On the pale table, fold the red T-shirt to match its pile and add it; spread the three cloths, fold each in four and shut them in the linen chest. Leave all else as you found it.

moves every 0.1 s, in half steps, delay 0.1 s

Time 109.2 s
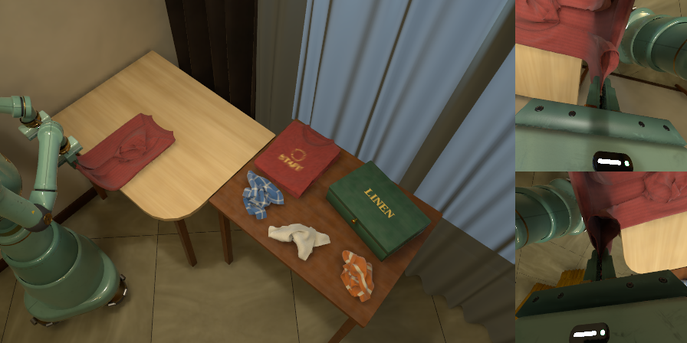C558 R330837475504600505567494574005e323809405 L296837506504600505434507425006e225797521

B532500500
B533500500
L500500500 B534500500
B534500500
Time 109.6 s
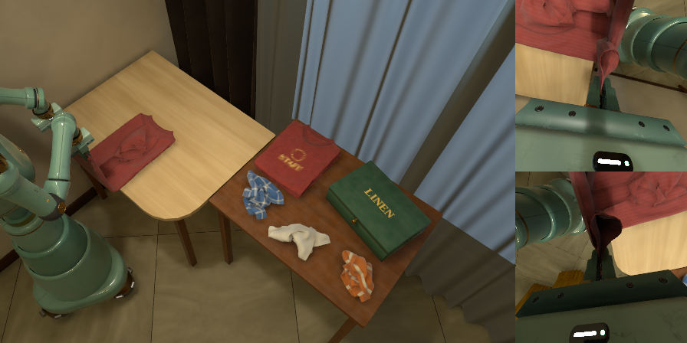C558 R339837485504600505567494574005e332809415 L305837516504600505434507425006e234797532

B533500500
B532500500
B531501500
B529501500
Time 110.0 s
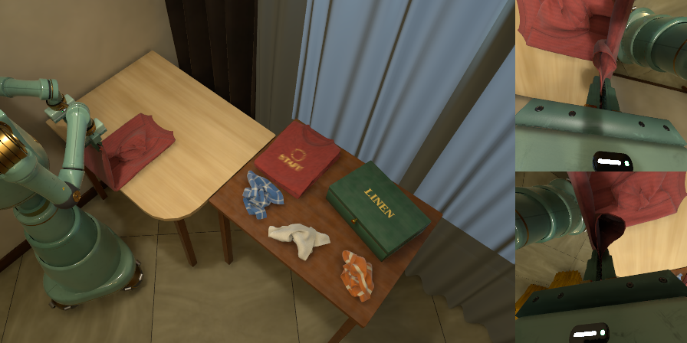C558 R350837498504600505567494574005e343809429 L316837528504600505434507425006e246797545

B528500500
B525500500
B522500500
B519500500
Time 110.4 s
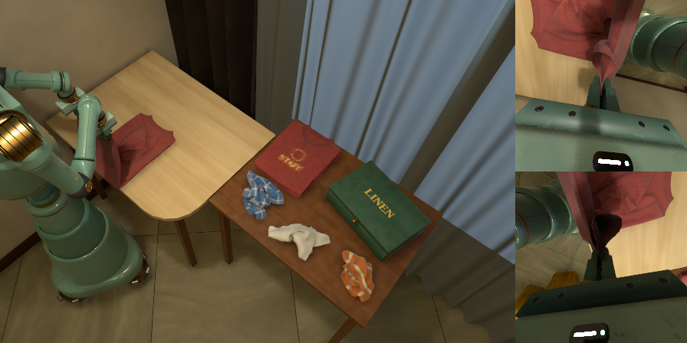C558 R358837506504600505567494574005e351809437 L324837537504600505434506425006e253797553

R498498498 B516500500
B512500500
B509500500
B505500500
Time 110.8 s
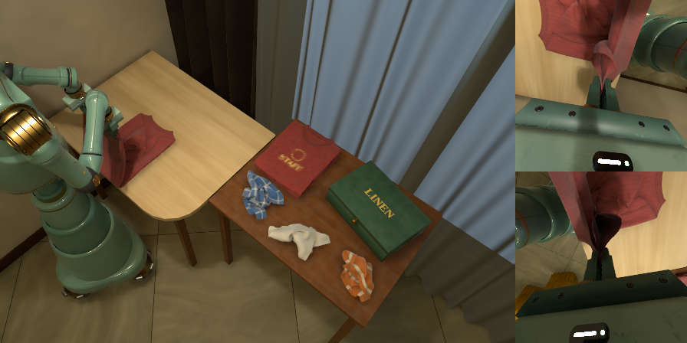C558 R362837511504600505567494574005e354809441 L328837541504600505434507425006e257797557

hold
hold
hold
hold
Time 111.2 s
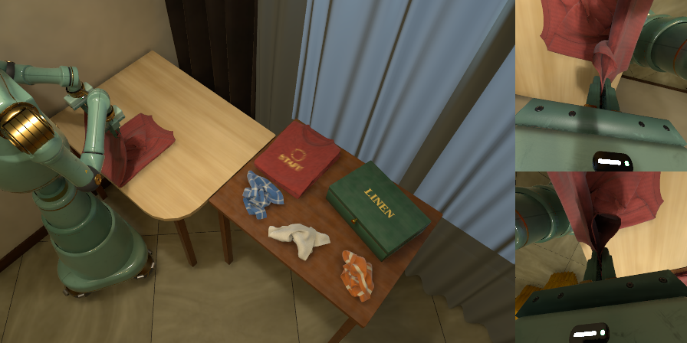C558 R362837512504600505567494574005e355809442 L328837542504600505434507425006e257797558

hold
hold
hold
hold
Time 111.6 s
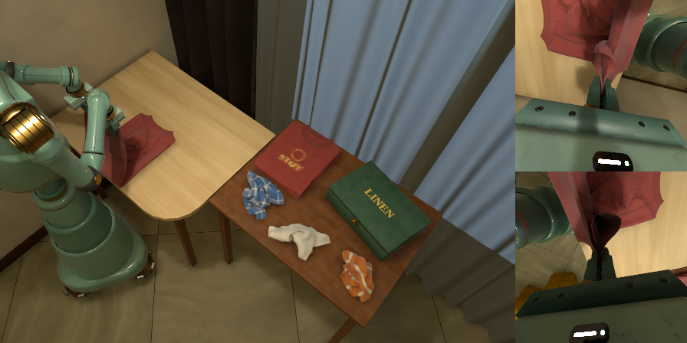C558 R363837512504600505567494574005e355809442 L328837542504600505434507425006e257797558

R506506506 L504506506
R513514511 L511512514
R519522519498500502500 L517520521498500502500
R525528525 L523528527
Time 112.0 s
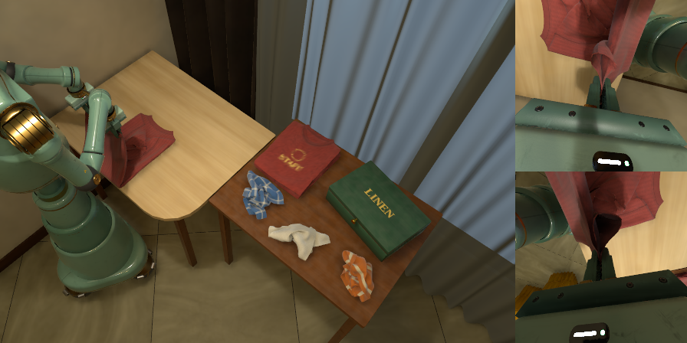C558 R364839513504600505567494574005e353809444 L330839544504600505434506425006e259797557

R527532529 L525532531498500500500
R527532529500500500500 L525532531498500500500
R527532527498500500500 L525532531
R527534527 L525532529
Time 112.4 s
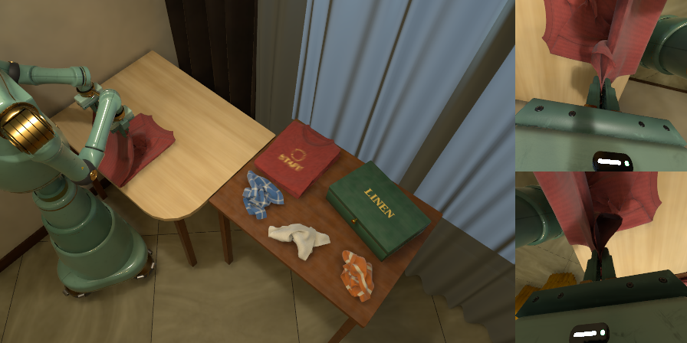C558 R370846519502600503567496575005e349808451 L335846551503600503434504425006e263796557

R527534529e495494528 L525532529
R525534529504500498500e499494524 L525532529
R525534529504500496500e505492520 L525534529502500498500
R525536527504500496500e505492522 L525534529504502496500
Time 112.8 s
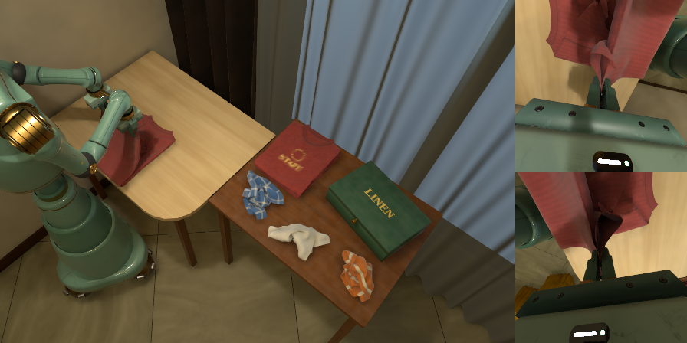C558 R375853525503600503566496575005e349807456 L340853556502600503434504425006e267796556

R525536529504500496500e509492522 L525536529504502496500
R525536527504500496500e511492522 L525536529504500496500
R525536527506500496500e513490521 L525536527504500496500
R523536527e511488524 L523536525506500496500
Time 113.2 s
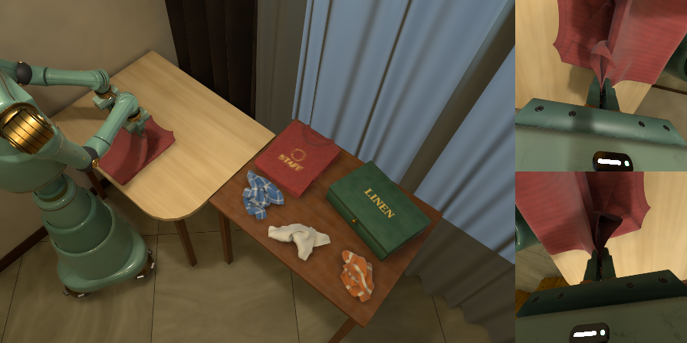C558 R381861531505600505566493575005e351805461 L346861562504600505434507426006e272795555

R519528521504500498500 L519528521
R513518515 L513520515
R506508506 L506508506502500498500
hold
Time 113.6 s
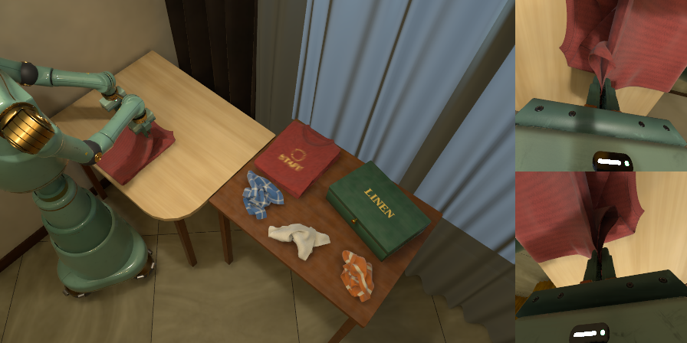C558 R385868536506600507566490574005e353802466 L350868567506600507434510426006e277794554

hold
R500500500
hold
hold
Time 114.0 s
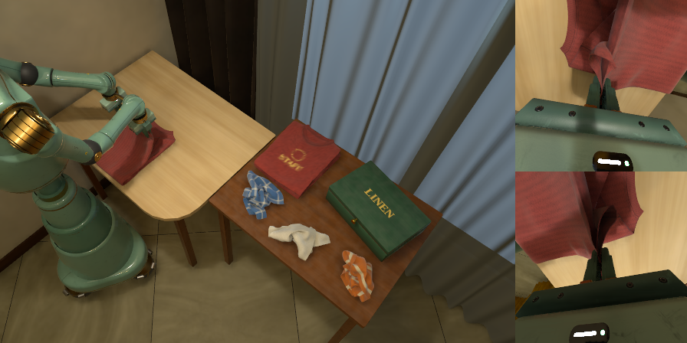C558 R385868536507599508566490574005e353802466 L350868567507599508434511426006e277794554

L500500500
hold
L500498500
R500498500e502512496 Le496510502
Re502520494
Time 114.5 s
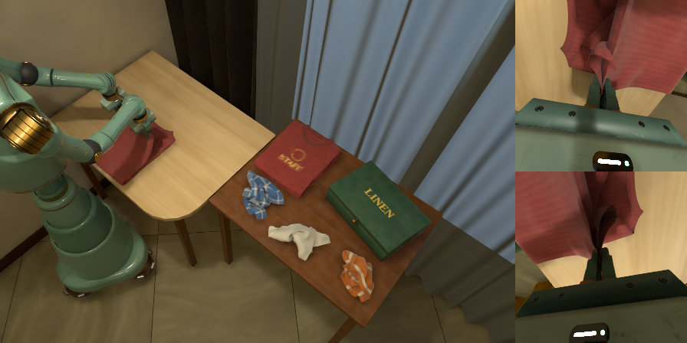C558 R385868536507599508566490574005e353803466 L350868567507599508434511426006e277795554

R500498498e502522494 Le494520504
Re504522494 Le494518506
Re506526494 L500498498e494522508
R500498500e508530496 Le494526508
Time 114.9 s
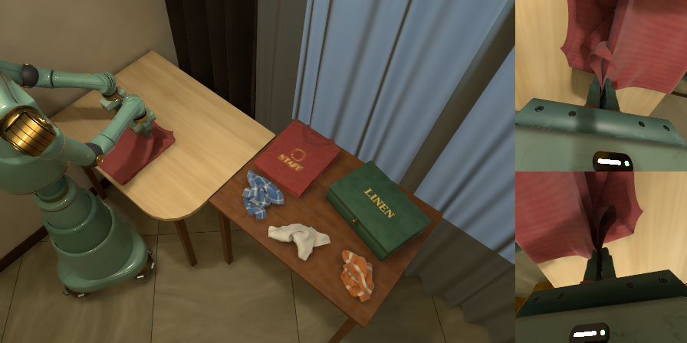C558 R385868536507599508566490574005e354809465 L350868567507599508434511426006e275800556

Re508534496 Le494530508
Re510536496 L500498500e494532510
Re512538495 Le494534510
Re516540497 Le496536510
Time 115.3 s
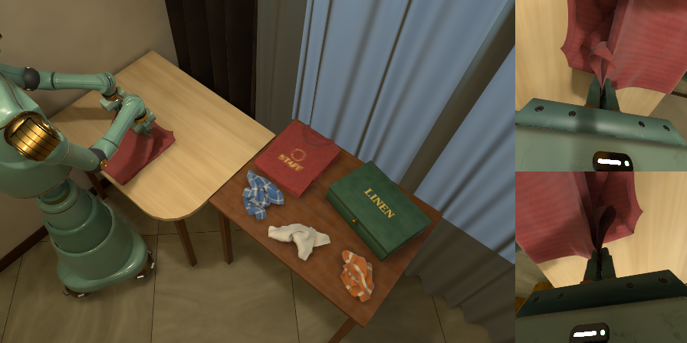C558 R385868536507599508566490574005e356816464 L350868567507599508434511426006e274807558

R500498500e518542499 Le499538512
R500498500500500500500e520542499 Le499538512
Re522540499 Le501536512
Re522538501 L500498500e503536512
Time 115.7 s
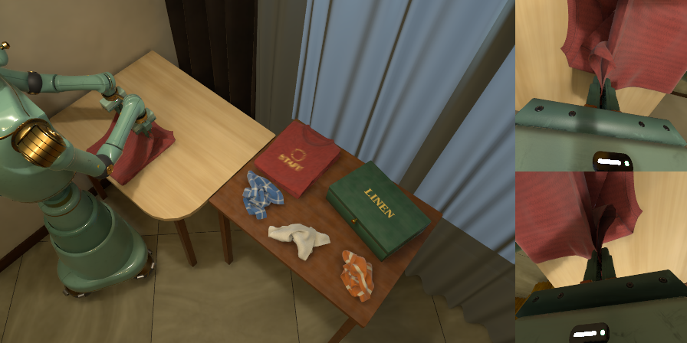C558 R385868536507599508566489574005e359823463 L350868567507599508434511426006e274813560

Re524536503 Le503536512
R502500500e526536505 Le503536514
Re530534505 Le505534514
Re532532505 Le505534514
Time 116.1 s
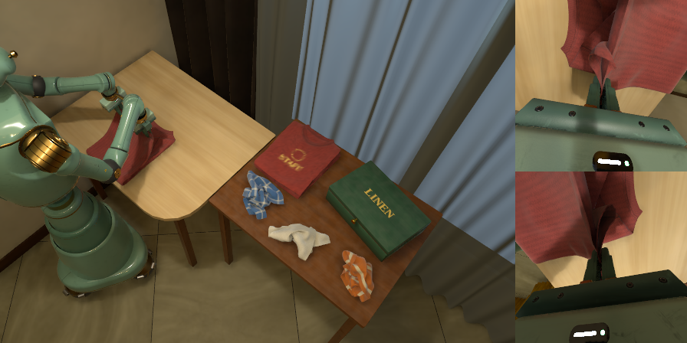C558 R385868536507599508566489574005e364832463 L350867567507599508434511426006e274821562

Re534530504 L500500500e507532516
Re536530506 Le507530518
Re538528506 Le509530518
R500500500e540526508 Le509528520
